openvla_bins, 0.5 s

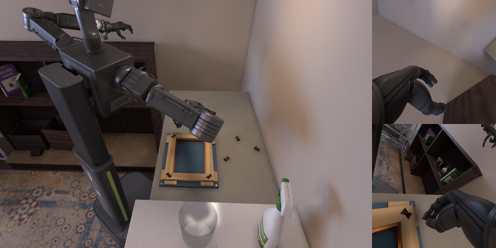R -40 2 1198, 4 71 71, -63 -53 57, 8, tips 13 28 104, 20 48 105, 5 49 105, -9 35 47, -18 35 43. L -369 -566 1396, 41 26 87, -80 56 21, 45, tips 12 -10 104, 20 -68 105, 5 -68 105, -9 -33 56, -18 -33 50. Base. Camera 881, -1 -75 -66

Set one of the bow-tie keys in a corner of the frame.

114 143 126 125 119 124 0 128 128 128 128 128 128 128 128 128 128 128 128 128 128 128 128 128 128 128 128 128 143 128 128 128 128 128 128 128 128 128 128 128 128 128 128 128 128 128 128
